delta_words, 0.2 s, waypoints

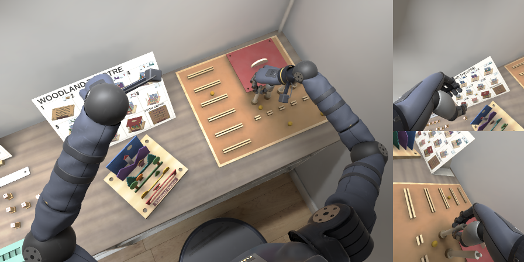R 239 964 507, 0 100 0, -87 0 50, 4, tips 15 37 124, 24 55 125, 7 57 125, -9 40 60, -21 40 55. L -201 637 300, 0 100 0, 56 0 -83, 30, tips 15 -24 124, 21 -69 126, 4 -69 125, -12 -70 122, -27 -72 109. Base. Camera 1083, 0 94 33, 100 0 0

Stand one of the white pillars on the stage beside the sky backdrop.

R left 1 up 32 near 1 tipleft 1 close 4t502517494i498492497m499491496r500501497l500502497 L right 0 close 1t500500500i500500500m500500500r500500500l500500500 B500500500
